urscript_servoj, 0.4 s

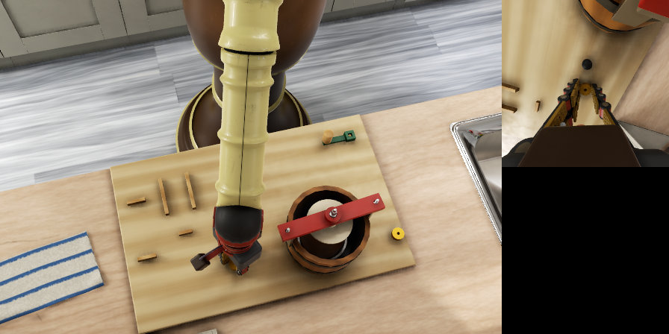R joints -7 42 37 58 0 44 -130, 724 91 962, 0 0 -100, 68 73 0, 24. Torso joints 410. Base. Camera 1034 135 2141, -41 -4 -91, -18 98 4
servoj([-0.1294, 0.7297, 0.6379, 1.0060, -0.0022, 0.7659, -2.2624])
rq_move(209)
set_torso([0.410])
set_base([0.000, 0.000, 0.0000])

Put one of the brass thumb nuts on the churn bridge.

servoj([-0.1292, 0.7015, 0.6343, 1.0212, -0.0016, 0.7806, -2.2634])
rq_move(255)
set_base([0.000, 0.000, 0.0001])
